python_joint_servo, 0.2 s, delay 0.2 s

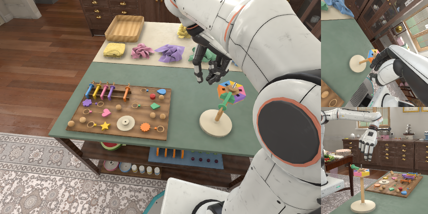R joints -28 7 91 -71 119 52, 505 121 1100, -24 0 -97, 37 -92 -9, 17, tips 22 48 175, 34 86 178, 9 87 178, -14 57 93, -31 56 84. Torso joints 449. Base. Camera 14 176 1513, 60 15 -79, 25 -97 0
arm.servo_j([-0.493, 0.126, 1.585, -1.234, 2.075, 0.902])
arm.gripper.move(0.017)
arm.move_thumb(0.022, 0.048, 0.175)
arm.move_index(0.034, 0.086, 0.178)
arm.move_middle(0.009, 0.087, 0.178)
arm.move_ring(-0.014, 0.057, 0.093)
arm.move_little(-0.031, 0.056, 0.084)
torso.move(0.449)
base.move(0.000, 0.000, 0.000)

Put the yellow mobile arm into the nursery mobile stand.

arm.servo_j([-0.520, 0.148, 1.585, -1.051, 1.823, 0.761])
arm.gripper.move(0.020)
arm.move_thumb(0.021, 0.046, 0.176)
arm.move_index(0.033, 0.087, 0.179)
arm.move_ring(-0.014, 0.057, 0.094)
arm.move_little(-0.030, 0.056, 0.085)
